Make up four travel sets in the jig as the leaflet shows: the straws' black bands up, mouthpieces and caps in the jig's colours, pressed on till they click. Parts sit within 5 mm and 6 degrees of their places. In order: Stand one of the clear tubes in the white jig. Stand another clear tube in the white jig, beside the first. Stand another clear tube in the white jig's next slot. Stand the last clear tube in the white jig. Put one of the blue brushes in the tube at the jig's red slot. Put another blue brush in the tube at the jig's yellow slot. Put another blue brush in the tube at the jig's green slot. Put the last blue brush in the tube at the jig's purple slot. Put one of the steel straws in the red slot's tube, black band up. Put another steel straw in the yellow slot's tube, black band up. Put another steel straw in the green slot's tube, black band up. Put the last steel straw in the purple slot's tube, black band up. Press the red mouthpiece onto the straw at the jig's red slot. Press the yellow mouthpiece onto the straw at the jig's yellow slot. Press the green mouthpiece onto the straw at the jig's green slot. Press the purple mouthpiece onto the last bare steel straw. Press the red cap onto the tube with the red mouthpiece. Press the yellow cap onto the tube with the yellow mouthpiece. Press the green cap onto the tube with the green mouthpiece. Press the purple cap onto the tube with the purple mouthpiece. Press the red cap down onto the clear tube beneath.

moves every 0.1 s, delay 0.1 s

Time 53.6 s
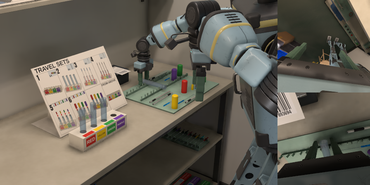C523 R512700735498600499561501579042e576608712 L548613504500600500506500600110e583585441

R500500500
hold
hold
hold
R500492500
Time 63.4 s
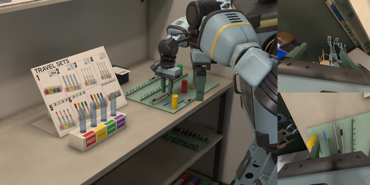C523 R539688674500600499421500561027e589597720 L548613504500600500506500600110e584585441

hold
hold
hold
R497507496500500500494
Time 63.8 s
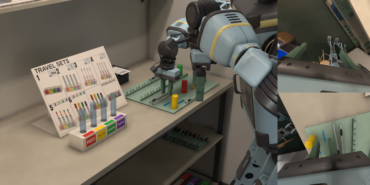C523 R539688674500600499421500561027e589597720 L548613504500600500506500600110e584585441

R493514492
R491519489
R491521489500501501500
R494520493
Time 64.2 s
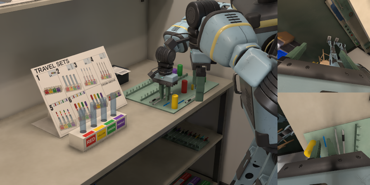C523 R535696670499600500421500562021e581601716 L548613504500600500506500600110e584585441

R497517498
R500513500
R500509500
hold
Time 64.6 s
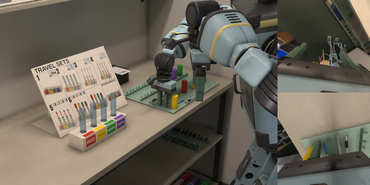C523 R534702669499600500421499562021e579604715 L548613504500600500506500600110e584585441

R500501500
R500501500500500500479
hold
hold
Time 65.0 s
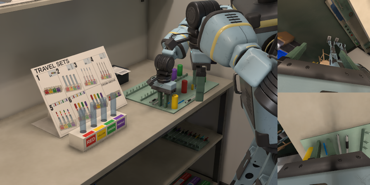C523 R534702669499600500421499562006e579604715 L548613504500600500506500600110e584585441

hold
hold
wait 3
R498493499
R495483496500501500500e498490500
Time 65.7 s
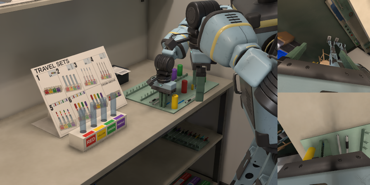C523 R534701669499600500421499562005e579603715 L548613504500600500506500600110e584585441

R484474489500504500500
R474469481500508499500
R467466475500511499500
R464465471500514500500
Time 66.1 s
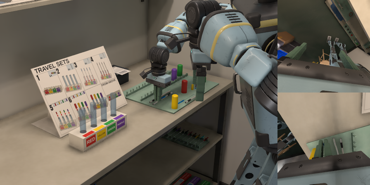C523 R524688661499600499429500570005e572598711 L548613504500600500506500600110e584585441

R464465469499516502500e473486479
R464465467499518505500e476485479
R464465466498519509500e480486480
R463464465497519514500
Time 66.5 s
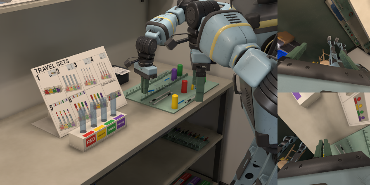C523 R508672647492600498450497587005e561592701 L548613504500600500506500600110e583585441

R463466465496518518500
R463466464494518520500
R464465463493517521500
R465465461493515521500
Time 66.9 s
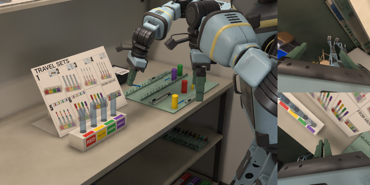C523 R492656631463593497477494597005e555588694 L548613504500600500506500600110e583585441

R465466460492512521500e484492476
R466467460493509520500e484492474
R468469460495505518500e484495470
R470473462497502515500e485497469
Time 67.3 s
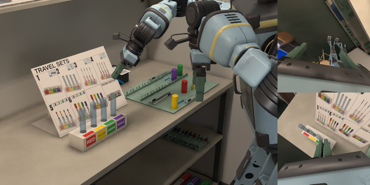C523 R477641613437578495492500600005e548585682 L548613504500600500506500600110e583585441

R477480471498501510500e489498474
R485490481499500506500e493499482
R492494492e496500491
R498499498e498501497
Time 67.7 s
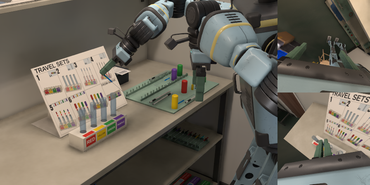C523 R470635603429570494492501600005e545584673 L548613504500600500506500600110e584584441

hold
hold
hold
hold
hold
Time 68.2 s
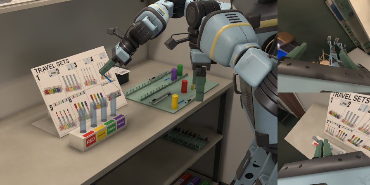C523 R470635603429570494492501600005e545584673 L548613504500600500506500600110e584585441

R497496497500500503500
R493491493499501508500
R490485489498501514500
R488481487498501519500
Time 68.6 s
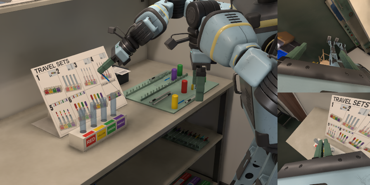C523 R467631601422562494493501600005e544585672 L548613504500600500506500600110e584585441

R484479485497501525500
R482478483496501530500e494516487
R481482481495501530500e493520482
R481486480495501528500e494524478
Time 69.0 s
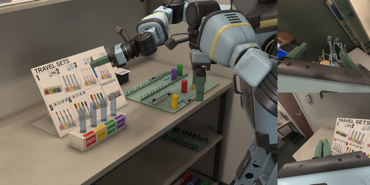C523 R459622593403525493494504600005e542591666 L548613504500600500506500600110e583585441

R483493482496500524500e495525477
R486501485498500518500
R491510491499500510500
R496513496500500504500
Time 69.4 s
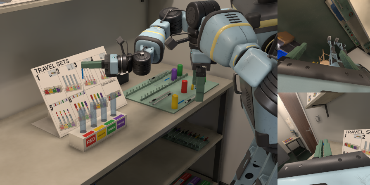C523 R453622587400498493492507599005e540601657 L548613504500600500506500600110e583585441

R499514500
R501515501
R500515500
R500518500e500508496
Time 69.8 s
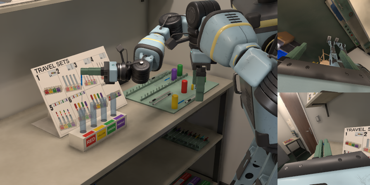C523 R453628587400497493492506600005e540605656 L548613504500600500506500600110e584585441

R501526500e501512494
R501532499e502518492
R500535499e503521491
R500538500e504522490
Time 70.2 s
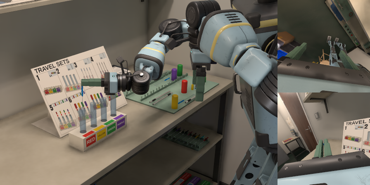C523 R453642587400497493493506600005e541613652 L548613504500600500506500600110e583585441

R501536499e505521489
R501533499e505520489
R501527500e505516491
R500518500
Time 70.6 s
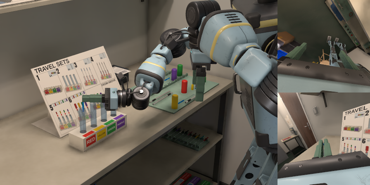C523 R453656586400497493492506600005e543621648 L548613504500600500506500600110e583585441

R500513500
R501511499
R501506500
hold
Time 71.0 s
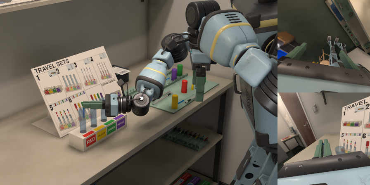C523 R453661586400497493492506600005e544624646 L548613504500600500506500600110e584584441

hold
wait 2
R499499500
R499499500500500500510
R499499500500500500508
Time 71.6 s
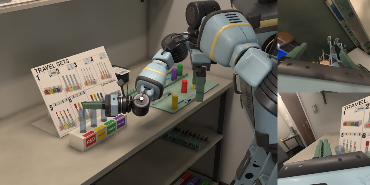C523 R453660586400497493493506600012e544624646 L548613504500600500506500600110e584584441

hold
hold
hold
hold
R504492501500500499500
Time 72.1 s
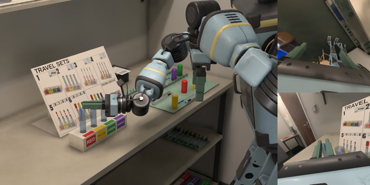C523 R453660586400497493492506600013e544624646 L548613504500600500506500600110e584584441

R509484503500500496500
R520483509500500491500e495477529
R532486514501500486500e497473537
R541490520502500481500e501472543
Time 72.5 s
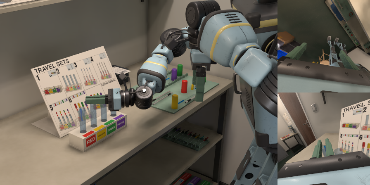C523 R460655589401507493493507600013e543615658 L548613504500600500506500600110e584585441

R547495526502500476515e505471545
R551501530502500471500e508470545
R551504532503500469500e511469541
R549507533505498468500e514470537
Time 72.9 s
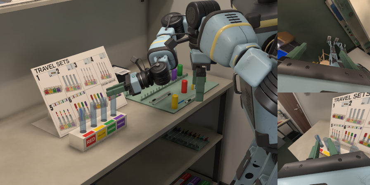C523 R481653601411544493495506600028e546602677 L548613504500600500506500600110e584585441

R547508533507496468500e515470533
R547511534509494468500e517473530
R546512536509492469500e518477528
R545510537508490470500e520480527
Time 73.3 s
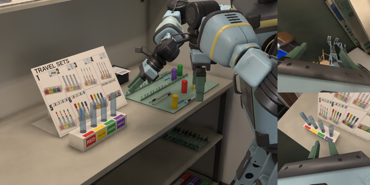C523 R502657616441581495489497599028e554590691 L548613504500600500506500600110e584584441

R545513539508488470500
R544512540507485472500
R545514543506483474500
R543515544504483479500
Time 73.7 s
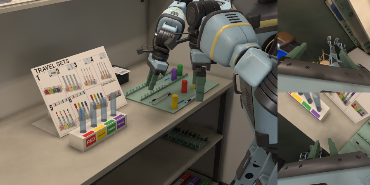C523 R522662633480598498467496594028e564587703 L548613504500600500506500600110e584585441

R541516545503483485500e532504528
R538518546502482491500e538506529
R535519546501483496500e545508530
R533521546501484499500
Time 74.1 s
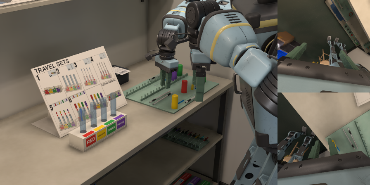C523 R539670653499600499442500582028e581590717 L548613504500600500506500600110e584585441

R530522546500485500500
R528525545500486499500
R525527541501488499500
R519526532501492500500
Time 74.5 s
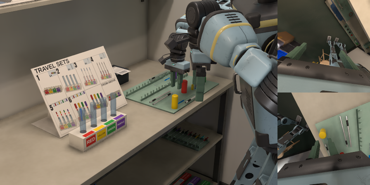C523 R552680673500600499426501567028e603596725 L548613504500600500506500600110e584585441

R511521521500496500500
R505513511500498500500
hold
R500501500
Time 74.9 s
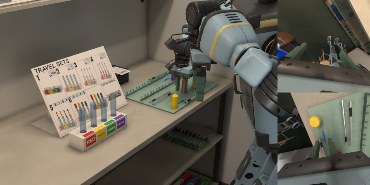C523 R556688681500600499422501562028e608597726 L548613504500600500506500600110e584585441

hold
hold
R500501500500500500493
R497507496
